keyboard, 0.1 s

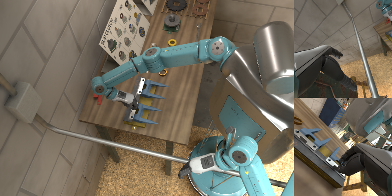R -147 1299 668, 12 99 -3, 97 -12 -21, 12, tips 15 33 124, 21 60 125, 4 61 125. L 129 994 256, 0 100 0, 98 0 18, 96, tips 15 12 123, 21 -106 124, 4 -107 125. Base. Camera 2256, -4 88 48, 100 5 0

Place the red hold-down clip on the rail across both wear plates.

R> a9 r2 w4 e8
